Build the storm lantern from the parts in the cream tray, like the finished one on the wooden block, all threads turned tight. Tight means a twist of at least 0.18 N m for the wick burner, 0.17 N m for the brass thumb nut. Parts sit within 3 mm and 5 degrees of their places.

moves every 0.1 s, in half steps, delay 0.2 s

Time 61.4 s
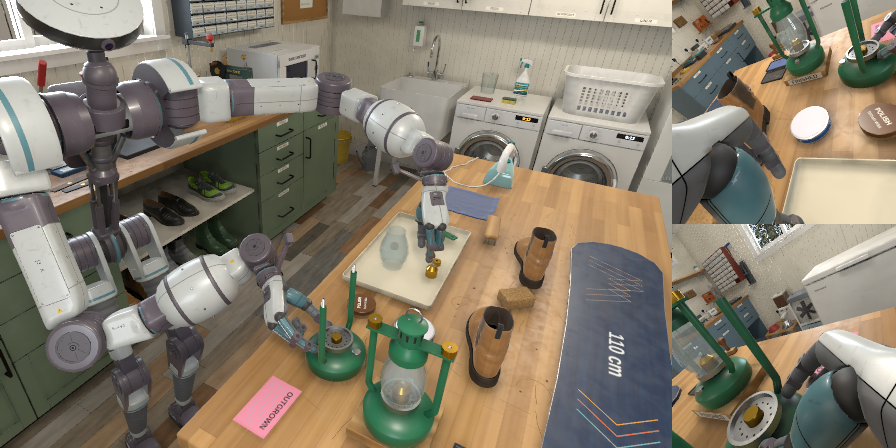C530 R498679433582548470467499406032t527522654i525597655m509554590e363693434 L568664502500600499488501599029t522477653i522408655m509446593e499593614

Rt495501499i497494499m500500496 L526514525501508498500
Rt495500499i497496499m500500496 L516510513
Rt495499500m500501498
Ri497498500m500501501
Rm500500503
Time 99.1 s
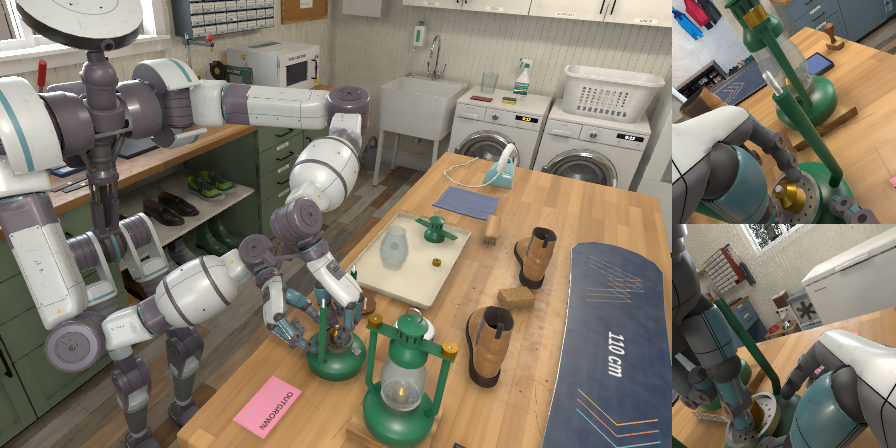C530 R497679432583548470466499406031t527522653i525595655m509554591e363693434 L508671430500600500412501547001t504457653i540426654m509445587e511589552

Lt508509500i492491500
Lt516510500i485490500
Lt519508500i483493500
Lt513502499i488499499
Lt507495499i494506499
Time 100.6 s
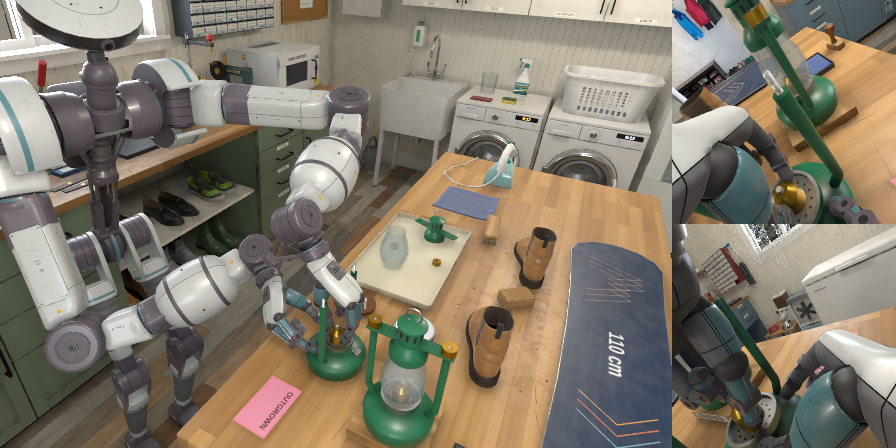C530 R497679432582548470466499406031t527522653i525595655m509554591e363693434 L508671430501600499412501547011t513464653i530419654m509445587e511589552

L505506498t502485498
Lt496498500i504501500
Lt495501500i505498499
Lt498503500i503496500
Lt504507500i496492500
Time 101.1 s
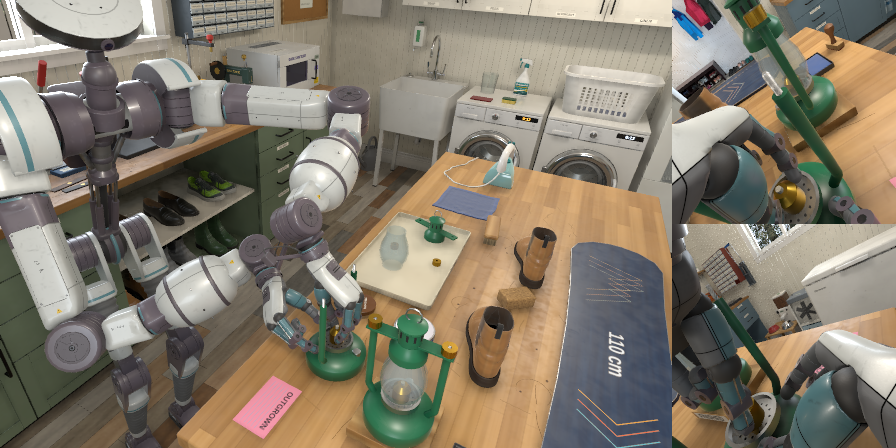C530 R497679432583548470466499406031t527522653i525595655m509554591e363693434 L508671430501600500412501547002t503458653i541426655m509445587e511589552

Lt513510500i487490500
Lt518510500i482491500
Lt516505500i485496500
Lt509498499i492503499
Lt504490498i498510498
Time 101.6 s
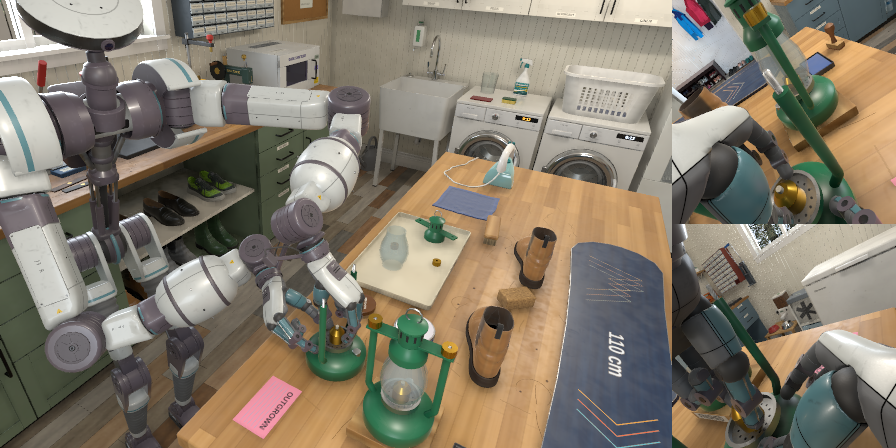C530 R497679432582548470466499406031t527522653i525595655m509554591e363693434 L508671430501600500412501547018t516468653i528414654m509445587e511589552

Lt502487498i501513498
Lt499488498i502512498
Lt498489498i503511498
Lt496488497i504512497
Lt496487497i506512497
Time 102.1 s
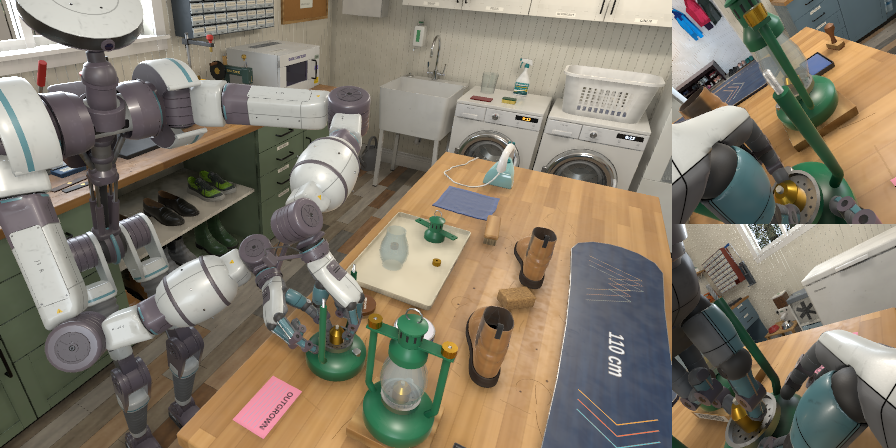C530 R497679432582548470466499406031t527522653i525595655m509554591e363693434 L508671430501600499412501547014t521465653i523418654m509445587e511589552

Lt495486498i507513497
Lt495484498i506514497
Lt496483498i504515497
Lt498483498i502515497
Li501514497
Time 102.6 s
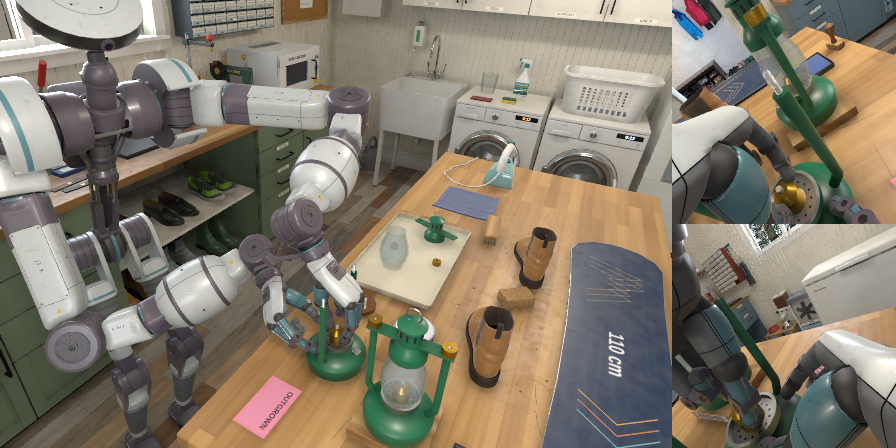C530 R497679432582548470466499406031t527522653i525595655m509554591e363693434 L508671430500600499412501547009t510462653i534421654m509445587e511589552

Lt496497500i504502500
Lt496500500i505499500
Lt496502500i504497500
Lt502505500i499494500
Lt510509500i491491500
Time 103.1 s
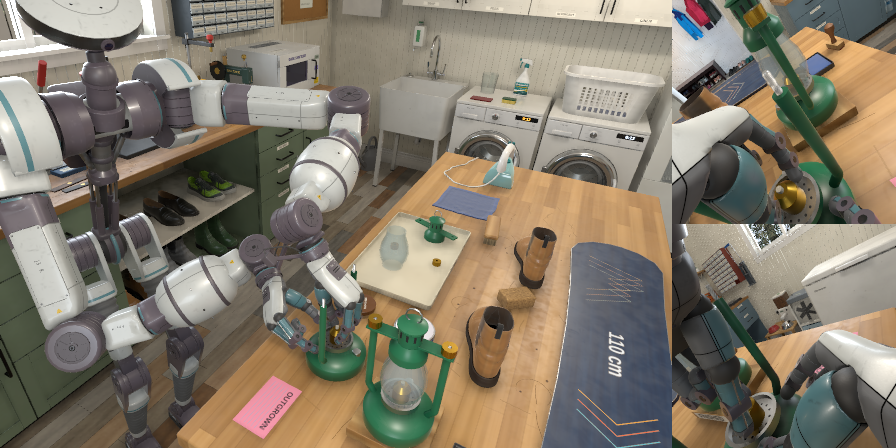C530 R497679432582548470466499406031t527522653i525595655m509554591e363693434 L508671430501600500412501547002t502458653i541425655m509445587e511589552

L503504499t517510500i483490500
Lt518508500i483493500
Lt512501499i489500499
Lt506493499i496508499
L503504497t502487498i500513498
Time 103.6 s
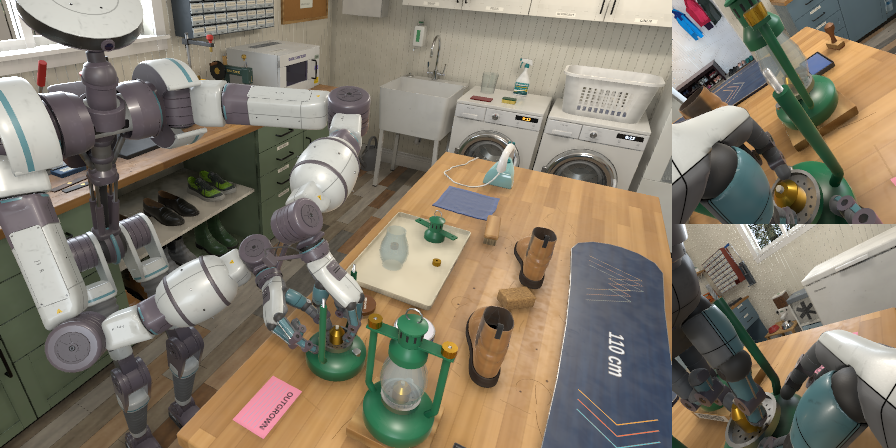C530 R497679432582548470466499406031t527522653i525595655m509554591e363693434 L508671430501600499412501547019t519469653i526413655m509445587e511589552

Lt499488498i502513498
Lt498489497
Lt497488497i504512497
Lt496488498i505512497
Lt495486498i506513497
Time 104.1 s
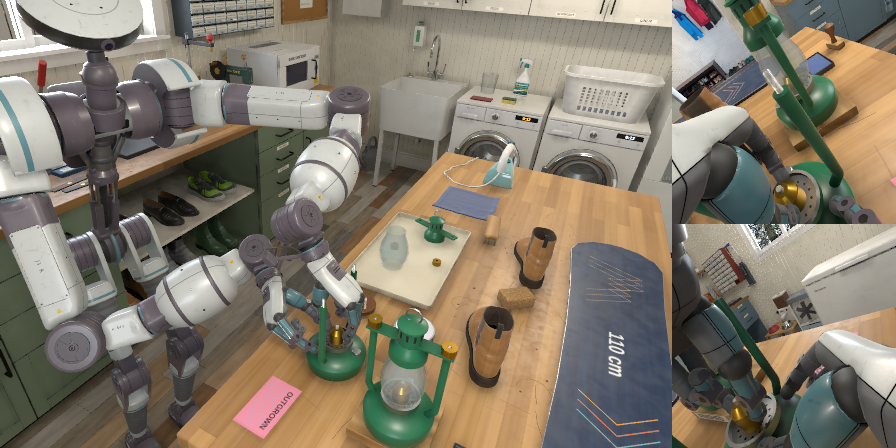C530 R497679432582548470466499406031t527522653i525595655m509554591e363693434 L508671430501600499412501547014t520465653i524417655m509445587e511589552

Lt495485498i506514497
Lt496484498i505515497
Lt498484498i504515497
Lt500484498i502515496
Lt496496500i504504500
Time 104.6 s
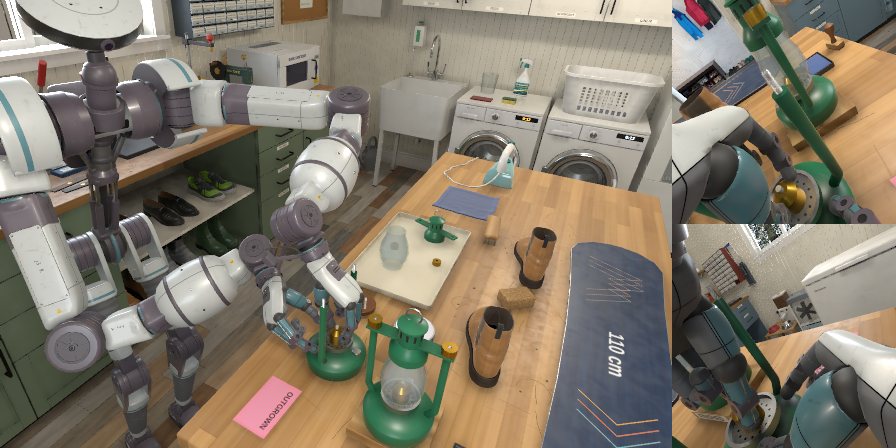C530 R497679432582548470466499406031t527522653i525595655m509554591e363693434 L508671430500600500412501547007t509461653i536422655m509445587e511589552

Lt496499500i504500500
Lt495502500i504498500
Lt499504500i501495500
Lt506508500i494492500
L503504497t515510500i486490500
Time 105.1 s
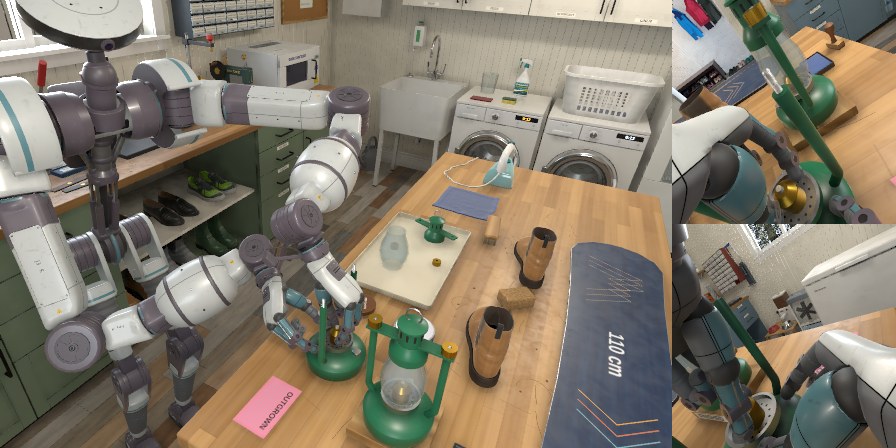C530 R497679432582548470466499406031t527522653i525595655m509554591e363693434 L508671430500600500412501547003t502458653i543425654m509445587e511589552

Lt518509500i482492500
Lt514504499i486497499
Lt508496499i493505499
Lt504489498i499511498
Lt502486498i501513498
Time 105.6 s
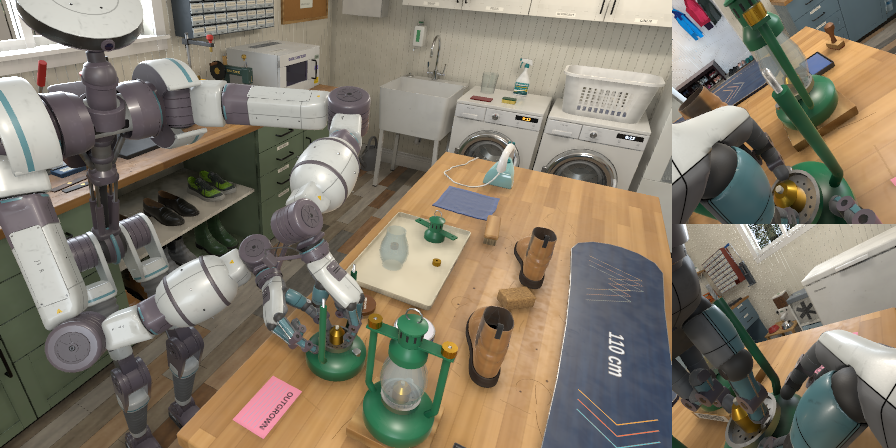C530 R497679432582548470466499406031t527522653i525595655m509554591e363693434 L508671430501600499412501547019t520469653i524414654m509445587e511589552

Lt499488498i502512498
Lt498489498i503511498
Lt496488497i505512497
Lt495487498i506513497
Lt494486498i506513497
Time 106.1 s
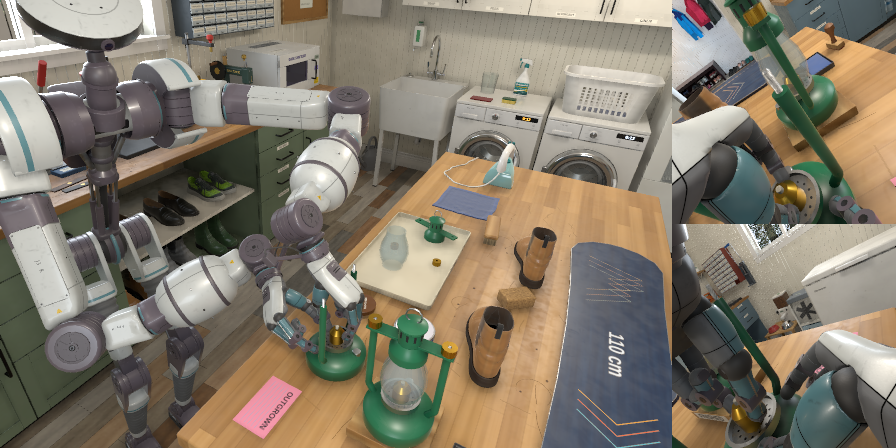C530 R497679432582548470466499406031t527522653i525595655m509554591e363693434 L508671430501600499412501547013t521465653i524418654m509445587e511589552

Lt495484498i505514497
Lt496483498i504515497
Lt498483498i503515497
hold
Lt495497499i504502499
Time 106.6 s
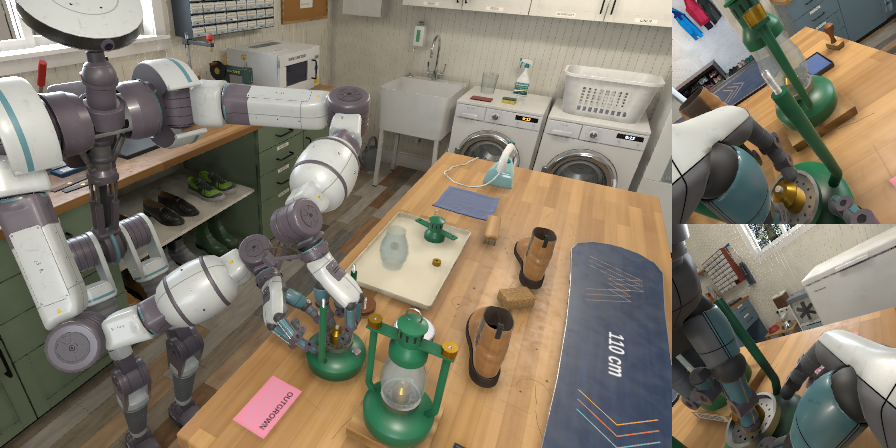C530 R497679432582548470466499406031t527522653i525594655m509554591e363693434 L508671430500600500412501547006t508460653i537423655m509445587e511589552

Lt493500499i505499499
Lt495501499i504497499
Lt502506500i497493500
Lt511509500i489490500
Lt518510500i483491500
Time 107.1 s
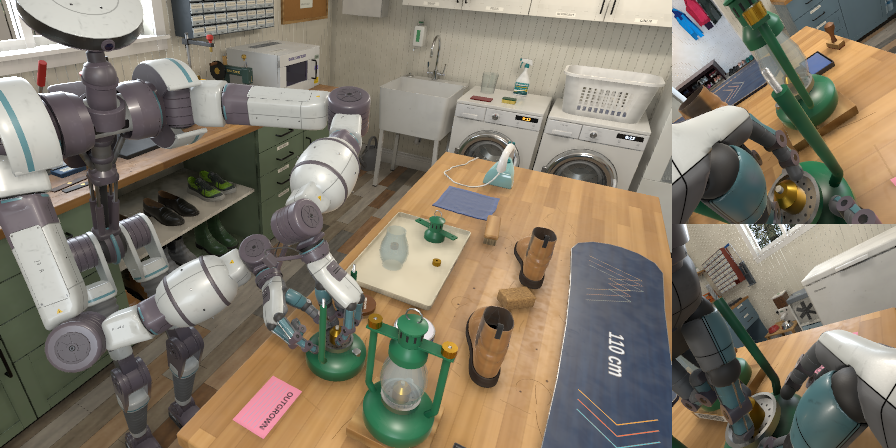C530 R497679432582548470466499406031t527522653i525595655m509554591e363693434 L508671430500600500412501547005t501459653i543423654m509445587e511589552

Lt517506500i484495500
Lt511499499i491502500
Lt505491498i497509499
Lt502487498i500513498
Lt498488498i501512498
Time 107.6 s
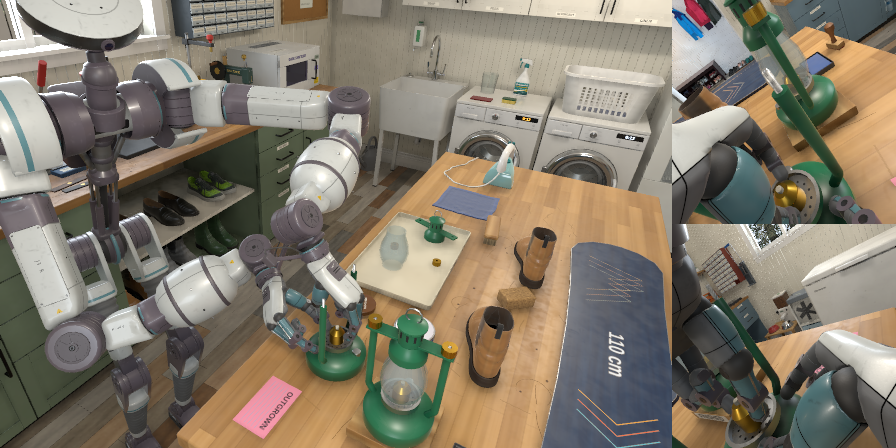C530 R497679432582548470466499406031t527522653i525595655m509554591e363693434 L508671430501600499412501547017t522467653i524415654m509445587e511589552

Li503512498
Lt497488498i504512498
Lt495487498i505512497
Lt493486498i506513497
Lt492485497i507514496
Lt492484497i506515496
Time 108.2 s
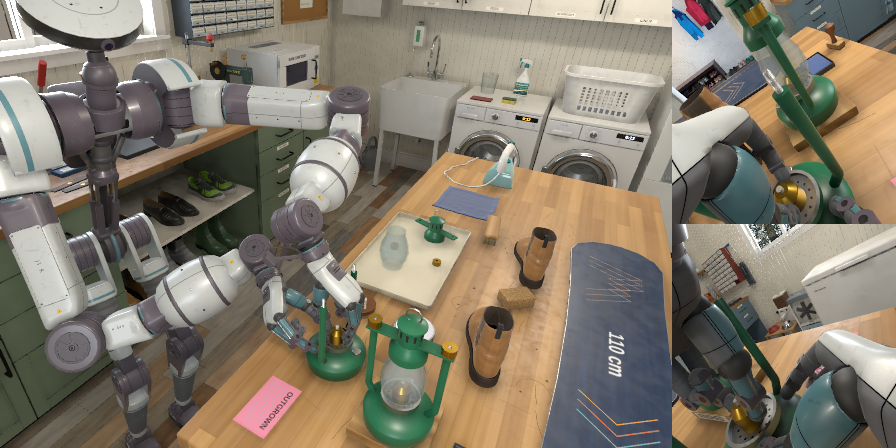C530 R497679432582548470466499406031t527522653i525595655m509554591e363693434 L508671430500600499412501547013t521465653i526418655m509445587e511589552

Lt492483497i504515497
Lt493483497i501514497
Lt495487498i500508499
L514510504502500501500t492491498i502502500
Lt487497498i505495501
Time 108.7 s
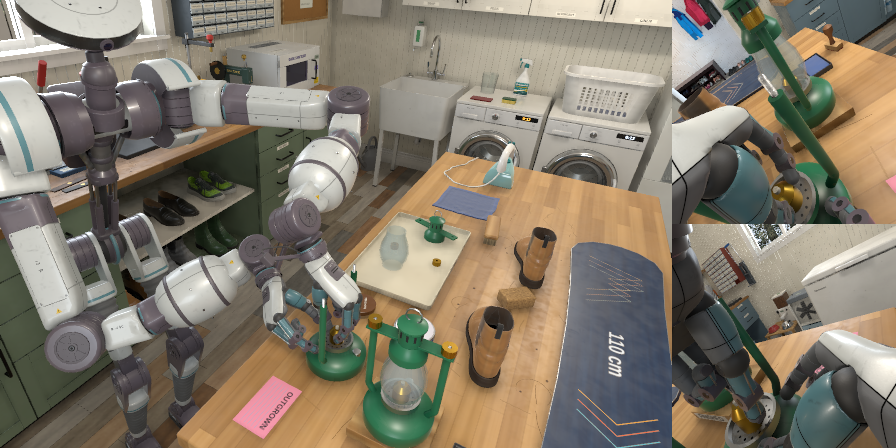C530 R497679432583548470466499406032t527522653i526594655m509554591e363693434 L507670429500600499412501547005t514462655i538427653m509445587e511589552

Lt488498498i506494501
Lt497503499i501491501
Lt508508499i491490500
Lt516510500i483490500
Lt518508500i483493500
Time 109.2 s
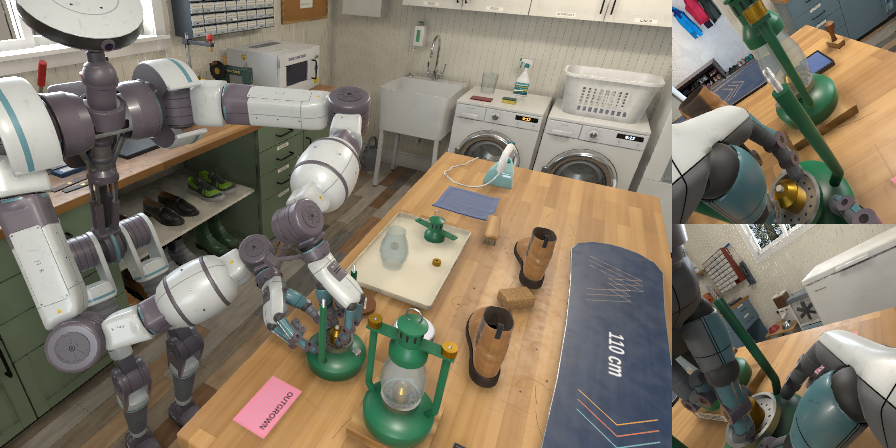C530 R497679432583548470467499406031t527522653i525595655m509554591e363693434 L508671430500600500412500547004t502459653i543424654m509445587e511589552

Lt499499501i501501501m500500501
Lt503502500i496500500m500501505
Lt503502500i496500500m500501506
Lt507503499i493498500
L503490497i497499500
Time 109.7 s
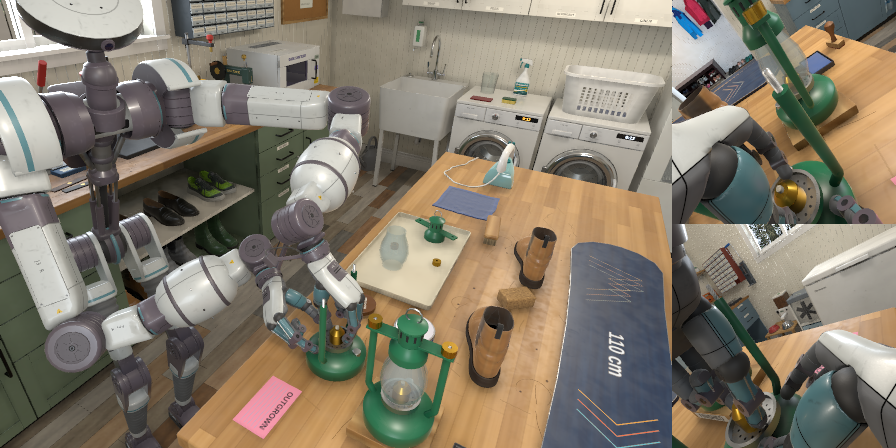C530 R497679432583548470467499406031t527522653i525595655m509554591e362693434 L508671430500600500412500547017t514467654i530415655m509445588e511589552

L503470497
L503454497i499500500
L503450499e499470506
L503464497
L503484497
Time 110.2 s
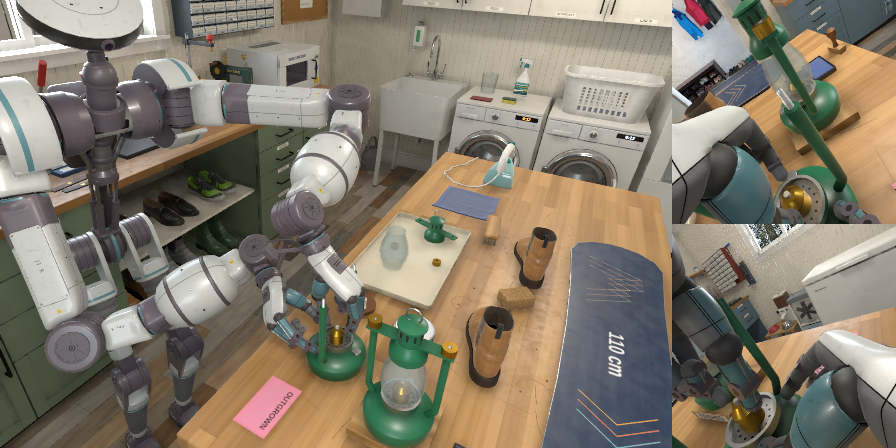C530 R497679432583548470467499406031t527522653i525595655m509554591e362693434 L508665430500600500412500547020t521470653i523413655m509446593e511587553

hold
hold
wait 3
L504504495
hold
hold
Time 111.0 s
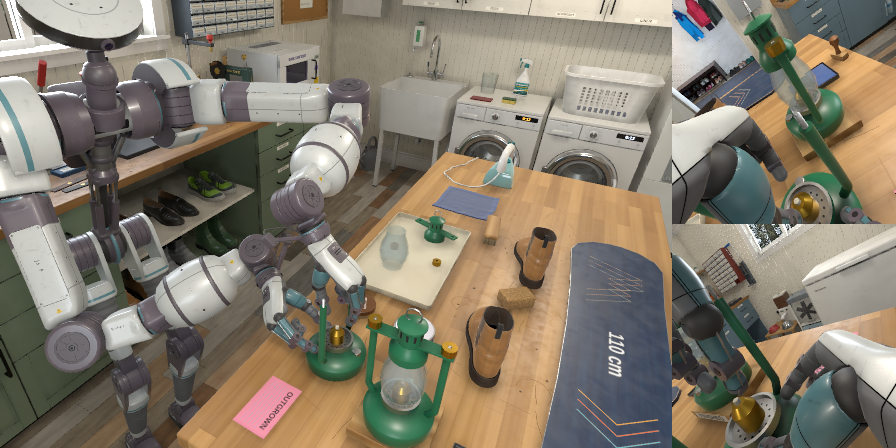C530 R497679432583548470467499406031t527522653i525595655m509554591e362693434 L508660430500600500412500547020t521470653i522413655m509446593e511584553

hold
Lt500501500
Lt500506501i500493501m499500506
Lt500519502i502480502m499496526
Lt501528502i506469501m498469552
Lt500536498i507472499m500432553
Li507478497m500436534
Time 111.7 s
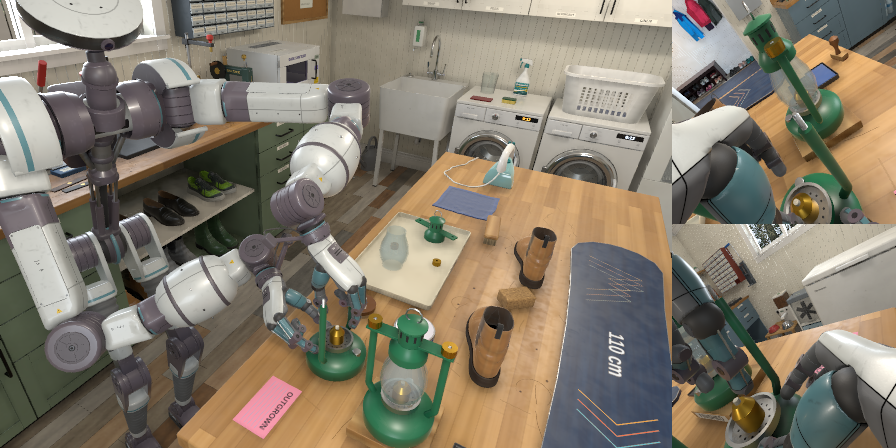C530 R497679432583548470467499406031t527522653i525595655m509554591e362693434 L508660430500600500412500547039t521482655i523399657m508445610e511584553

Lt500516497i506487497m503459510
Lm502481500
Lm501490499
Lt500494502i501503501m500502500
L505506498500498500500t500490502i500507501m500510500
